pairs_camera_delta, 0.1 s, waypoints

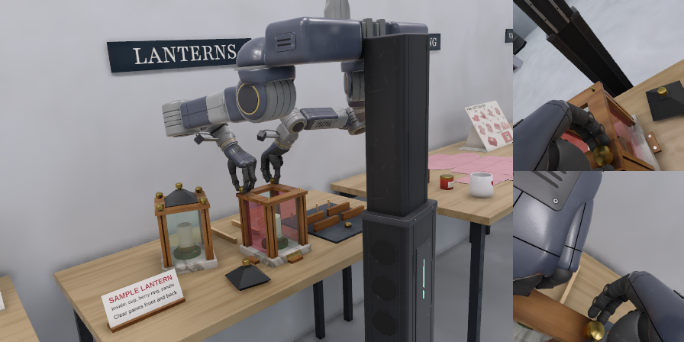R 53 27 1436, 7 97 23, -54 -16 83, 23, tips 14 24 125, 24 63 125, 6 63 125, -10 43 56, -22 42 50. L -46 54 1359, 8 97 23, -73 -10 67, 22, tips 15 -28 125, 25 -66 125, 7 -65 125, -10 -43 56, -22 -42 51. Base. Camera 591, -8 -97 -23

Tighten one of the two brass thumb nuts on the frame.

R: position x=+2 y=+0 z=+0 rotation rx=-1.3 ry=-22.2 rz=-5.8 grip=+6 thumb thumb_x=+1 thumb_y=-1 thumb_z=-1 index index_x=+0 index_y=+5 index_z=+0 middle middle_x=+0 middle_y=+5 middle_z=+0 ring ring_x=+0 ring_y=-2 ring_z=+4 little little_x=+0 little_y=-1 little_z=+3 | L: position x=-1 y=+0 z=+0 rotation rx=-1.8 ry=-21.3 rz=-5.1 grip=+4 thumb thumb_x=+1 thumb_y=+1 thumb_z=+0 index index_x=+0 index_y=-1 index_z=+0 middle middle_x=+0 middle_y=-1 middle_z=+0 ring ring_x=+0 ring_y=+0 ring_z=+0 little little_x=+1 little_y=+0 little_z=+0 | base forward=+0 left=+0 turn_left=+0.0
